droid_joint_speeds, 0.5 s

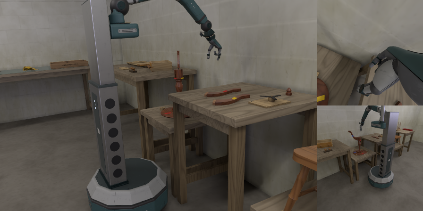R joints 7 66 73 17 11, 713 -61 990, -20 14 -97, 93 -27 -23, 38, tips 15 11 124, 15 83 125, 6 44 74. Torso joints 868. Base. Camera -468 -1550 1154, 42 87 -26, 89 -45 -6

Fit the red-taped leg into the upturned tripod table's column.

[0.39, 0.10, 0.23, -0.64, 0.51, 0.61, 0.000, 0.000, 0.000, 0.000, 0.000, 0.000, 0.000, 0.000, 0.000, 0.000, 0.000, 0.000, 0.000]
